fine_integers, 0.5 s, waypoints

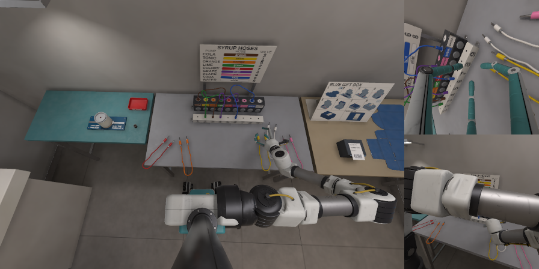R 462 -403 120, 76 4 -64, -65 9 -76, 51, tips 0 -32 200, 28 16 200, -28 16 199. Base. Head 0 68. Camera 28 -12 1168, 37 1 -93, 0 -100 -1
46249,-40306,12031,-16207,17416,-7084,5146,0,-3178,19958,2794,1620,19961,-2802,1610,19949,0,0,0,11,11861

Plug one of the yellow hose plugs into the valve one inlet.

45384,-40849,5462,-17092,16096,-7990,5159,0,-3199,19914,2793,1626,19956,-2806,1615,19944,-4,-6,0,18,11862
